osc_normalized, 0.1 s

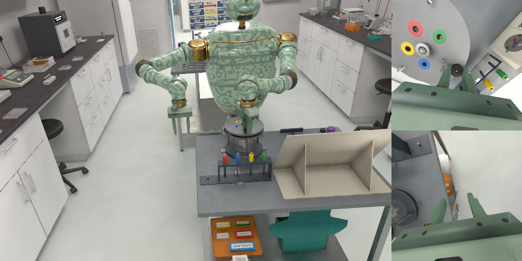R 480 -348 146, 20 0 -98, 0 -100 0, 50. L 535 -54 159, 0 0 -100, 93 36 0, 25. Base. Camera 1685 -284 821, -87 0 -49, 4 100 -7

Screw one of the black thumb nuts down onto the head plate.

[0.000, 0.000, 0.000, 0.000, 0.000, 0.000, 0.09, -0.002, 0.000, 0.000, -0.001, 0.001, -0.031, 1.00, 0.000, 0.000, 0.000]
